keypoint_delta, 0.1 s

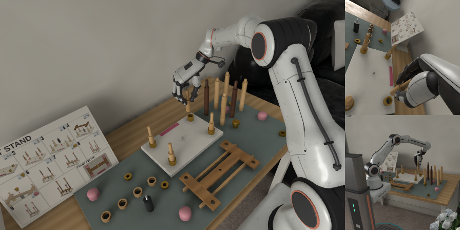R 18 597 808, 0 100 0, -98 0 -22, 15, tips 21 47 177, 34 83 178, 9 84 178, -14 61 79, -31 60 72. Base. Camera 781, -6 65 76, 100 9 0

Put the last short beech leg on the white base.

R509528517487499498515500504t501510498i499496498m500496498r500500500l501500500 B500500500
